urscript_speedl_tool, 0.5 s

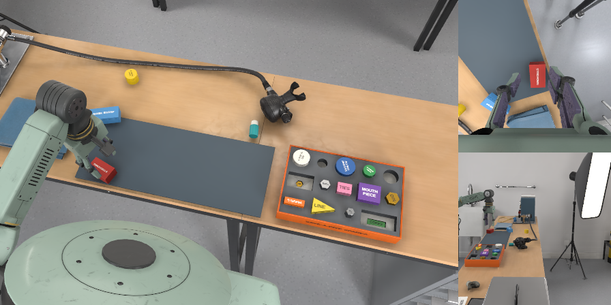R -330 911 462, 2 100 0, -58 1 -82, 53. Camera 1000, -2 89 46, 100 2 0

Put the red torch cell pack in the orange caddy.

speedl(in_tool([-0.025, 0.011, 0.033, 0.00, -0.01, -0.07]), a=5)
rq_move(142)
